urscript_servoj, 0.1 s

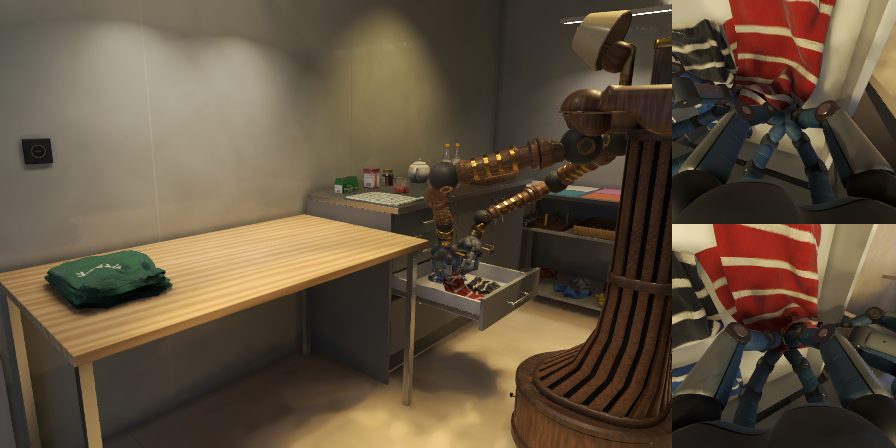R joints 44 63 -115 92 74 -41 6, 644 -39 594, 10 49 -87, 69 60 42, 8, tips 0 -15 173, 13 -2 173, 0 12 172, -12 -3 171. L joints 32 78 -125 91 78 -36 20, 659 54 598, 9 -32 -94, -69 67 -29, 3, tips 0 13 174, 11 1 172, -3 -9 172, -10 2 172. Torso joints 250. Base. Camera -414 1932 1319, 67 -71 -22, -73 -69 0
servoj([0.7646, 1.1006, -2.0002, 1.5984, 1.2956, -0.7172, 0.1087]) # right
rq_move(245) # right
set_thumb([0.000, -0.015, 0.173]) # right
set_index([0.013, -0.002, 0.173]) # right
set_middle([0.000, 0.012, 0.172]) # right
set_ring([-0.012, -0.003, 0.171]) # right
servoj([0.5509, 1.3579, -2.1888, 1.5836, 1.3534, -0.6367, 0.3529]) # left
rq_move(252) # left
set_thumb([0.000, 0.013, 0.174]) # left
set_index([0.011, 0.001, 0.172]) # left
set_middle([-0.003, -0.009, 0.172]) # left
set_ring([-0.010, 0.002, 0.172]) # left
set_torso([0.250])
set_base([0.000, 0.000, 0.0000])

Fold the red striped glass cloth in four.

servoj([0.7724, 1.0825, -2.0012, 1.5872, 1.2559, -0.6838, 0.1134]) # right
rq_move(255) # right
set_thumb([0.000, 0.004, 0.159]) # right
set_index([-0.016, 0.000, 0.150]) # right
set_middle([0.000, -0.017, 0.150]) # right
set_ring([0.016, 0.000, 0.151]) # right
servoj([0.5472, 1.3498, -2.1916, 1.5765, 1.2812, -0.6221, 0.4026]) # left
rq_move(255) # left
set_thumb([0.000, -0.008, 0.158]) # left
set_index([-0.017, 0.000, 0.149]) # left
set_middle([0.000, 0.019, 0.149]) # left
set_ring([0.019, 0.000, 0.148]) # left
set_base([0.000, 0.000, -0.0002])
